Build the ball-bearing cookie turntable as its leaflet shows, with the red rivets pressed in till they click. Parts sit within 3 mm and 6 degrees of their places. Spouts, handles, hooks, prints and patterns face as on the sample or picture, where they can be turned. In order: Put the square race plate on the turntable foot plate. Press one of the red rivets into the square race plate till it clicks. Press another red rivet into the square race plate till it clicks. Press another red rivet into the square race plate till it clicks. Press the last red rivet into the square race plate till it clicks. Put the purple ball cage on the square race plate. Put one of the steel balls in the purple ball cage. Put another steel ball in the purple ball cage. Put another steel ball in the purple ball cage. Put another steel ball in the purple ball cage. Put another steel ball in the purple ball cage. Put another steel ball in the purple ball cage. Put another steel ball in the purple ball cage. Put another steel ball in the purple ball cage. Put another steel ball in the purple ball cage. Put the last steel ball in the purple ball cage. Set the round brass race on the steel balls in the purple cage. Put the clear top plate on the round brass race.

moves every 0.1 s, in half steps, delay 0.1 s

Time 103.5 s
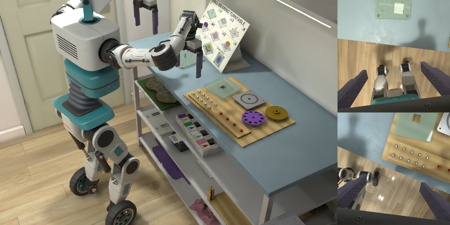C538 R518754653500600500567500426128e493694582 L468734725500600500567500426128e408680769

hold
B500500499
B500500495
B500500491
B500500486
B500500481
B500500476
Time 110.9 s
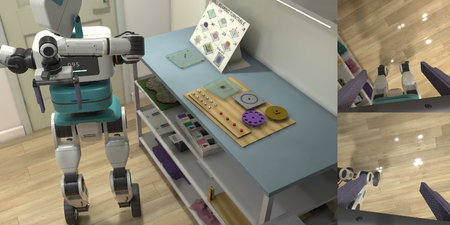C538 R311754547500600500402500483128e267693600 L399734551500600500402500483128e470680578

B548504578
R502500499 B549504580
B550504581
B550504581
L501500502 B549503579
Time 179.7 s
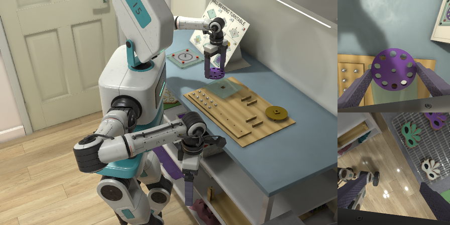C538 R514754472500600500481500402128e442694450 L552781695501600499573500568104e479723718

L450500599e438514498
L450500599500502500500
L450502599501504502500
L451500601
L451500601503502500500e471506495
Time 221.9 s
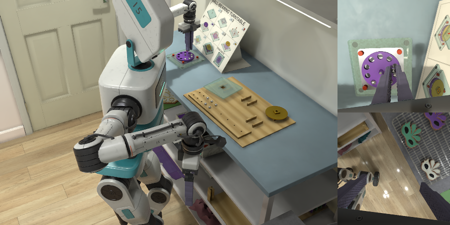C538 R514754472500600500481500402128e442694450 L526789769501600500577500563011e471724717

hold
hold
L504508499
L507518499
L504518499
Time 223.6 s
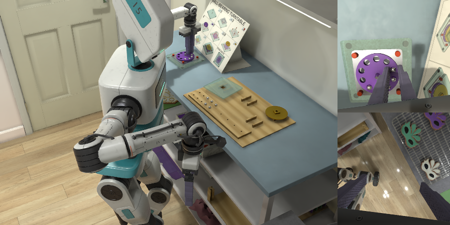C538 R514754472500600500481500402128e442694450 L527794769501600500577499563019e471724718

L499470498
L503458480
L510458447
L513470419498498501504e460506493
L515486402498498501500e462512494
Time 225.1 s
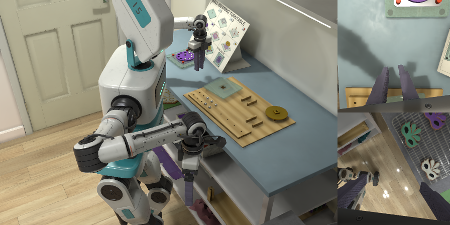C538 R514754472500600500481500402128e442694450 L537784702500600501576499565023e464725717

L516502397
L518500395498498501500
L518500395
L518500395
L516502397497498500500
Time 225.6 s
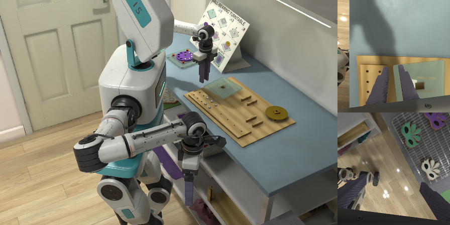C538 R514754472500600500481500402128e442694450 L541784673500600501575500566023e481722718

L516504399
L512512417
L508520445
L505520474
L501510492
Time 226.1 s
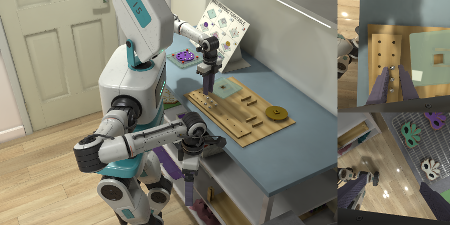C538 R514754472500600500481500402128e442694450 L544788655499600500574500567023e499721714

hold
hold
L498508501
L498516501
L498520501
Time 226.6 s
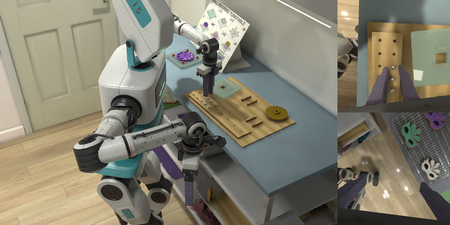C538 R514754472500600500481500402128e442694450 L543790654500600500574501567023e498721715

L500518500
L500516500
L500516500
L500512500
L500506500502498499500
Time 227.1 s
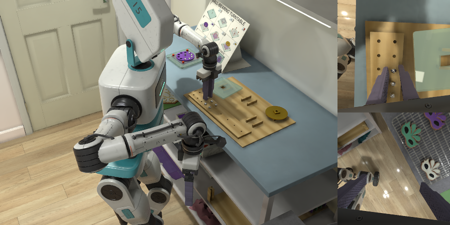C538 R514754472500600500481500402128e442694450 L543794654500600499574501567023e498722715

hold
L500502500500500500500
hold
L500500500500500500477
hold
hold
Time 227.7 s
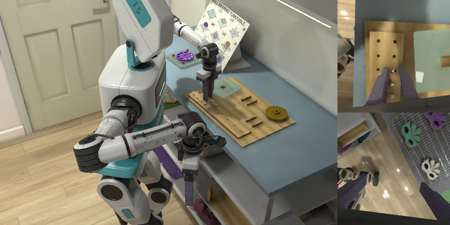C538 R514754472500600500481500402128e442694450 L543794654500600500574500568023e498722714

hold
hold
hold
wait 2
L500478503
L499456508
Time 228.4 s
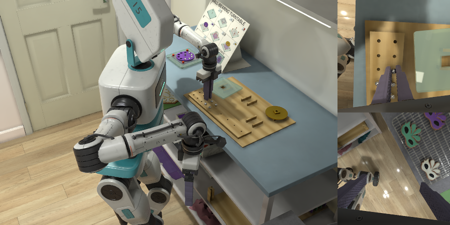C538 R514754472500600500481500402128e442694450 L543794654500600500574500568011e498722715

L493450536
L484458568e428504515
Re501500502 L480474591e407512514
L478492603500498500500e406512507
L478500608e409512500
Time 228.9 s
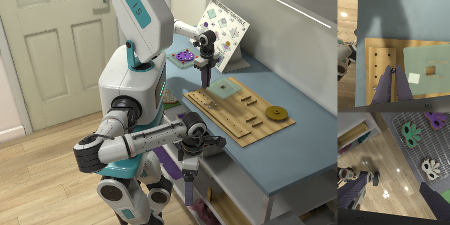C538 R514754472500600500481500402128e442694450 L540784670501600499574500568011e479723718

L476502610
L476500607503498500500
L476500607
L479500607e453504491
L478500608e463508491
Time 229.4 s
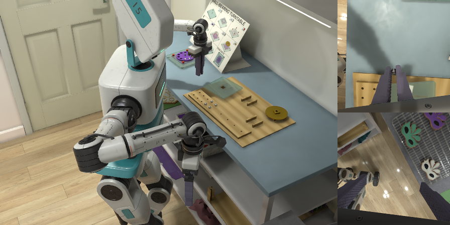C538 R514754472500600500481500402128e442694450 L534784700500600499572500569011e460725716

L478500608501498502500e472504494
L479502607e481502495
L479500607e490500497
L479500607502498499500e497496500
L476500607e500498500
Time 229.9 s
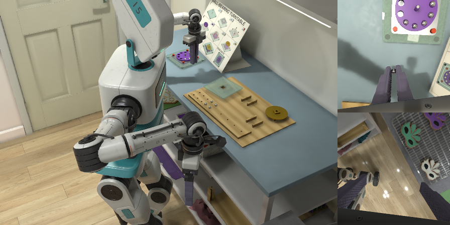C538 R514754472500600500481500402128e442694450 L528784730500600499572501570011e455725715

L479500607e512500503
L479500607
L479502607503498500500
L482506605
L483514596
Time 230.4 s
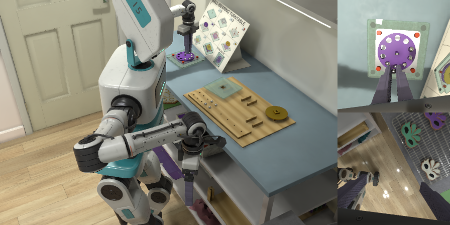C538 R514754472500600500481500402128e442694450 L522784759500600498570501571011e462723716

L489524567e539502508
L495532536e524510504
L501522514
hold
hold
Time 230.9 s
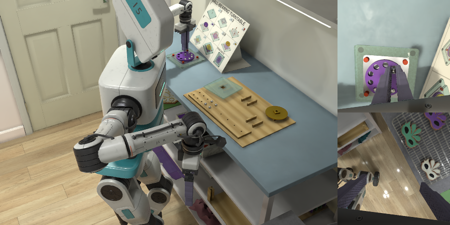C538 R514754472500600500481500402128e442694450 L520790771500600500571500571011e468724717

hold
L503508500
L504516499
L504518499
L502514499
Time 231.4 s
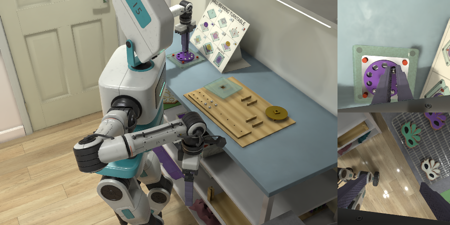C538 R514754472500600500481500402128e442694450 L520792771500600500571500571011e468724717

L500508500
hold
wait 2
L502500499500500500510
L500500500500500500508
L500500500
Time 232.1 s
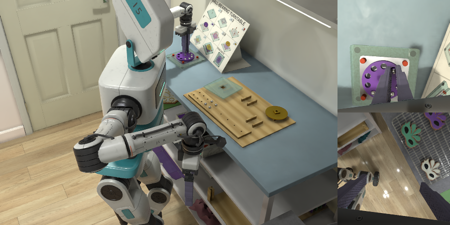C538 R514754472500600500481500402128e442694450 L520794771500600500571500571011e468725717

hold
hold
hold
L500488500
L500468497
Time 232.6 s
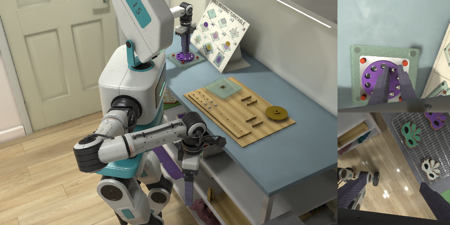C538 R514754472500600500481500402128e442694450 L521793771500600500571500571019e468724717

L503458478500498500500
L508460445500496500500
L514470416500494500504e457506493
L516486399500492500500e455508491
L516498394498492501500e463506491
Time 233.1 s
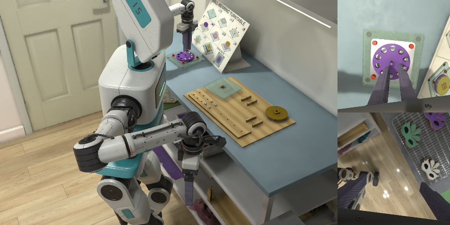C538 R514754472500600500481500402128e442694450 L523784755501600501567499574021e459724716

L517502391498492501500e471504492
L520502391497492500500e484508495
L518502393497492500500e486508495
L517500391497494500500e496504498
L517500391497494500500e503502500
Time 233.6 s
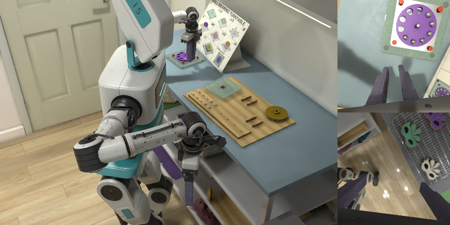C538 R514754472500600500481500402128e442693450 L527784726500600501562499578023e453725714

L520502391497492500500e515502503
L520502391497492500500e525500506
L518500390497492500500e529496508
L517500391498492501500e539498511
L518500393498492501500e550496512
